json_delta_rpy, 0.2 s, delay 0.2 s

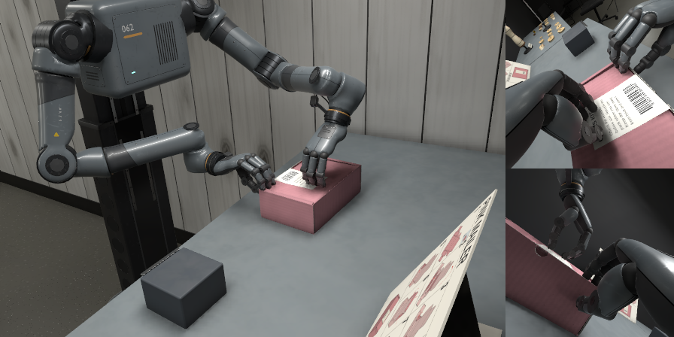R 475 2 72, 78 1 -63, 63 1 78, 26, tips 17 25 124, 25 68 125, 6 68 125, -15 70 121. L 581 75 96, -8 -1 -100, -5 100 -1, 21, tips 18 -28 123, 25 -67 125, 6 -64 123, -14 -67 121. Base. Camera 1158 -809 627, -60 68 -43, 77 63 -8

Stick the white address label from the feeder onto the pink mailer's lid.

{"right": {"grip": 0.23, "index": {"index_x": -0.1, "index_y": 0.1, "index_z": 1.1}, "ring": {"ring_x": 0.0, "ring_y": -1.6, "ring_z": -0.3}}, "left": {"position": {"x": 0.2, "y": 0.4, "z": 0.5}, "grip": 0.27, "middle": {"middle_x": 0.0, "middle_y": -1.7, "middle_z": 0.3}}}
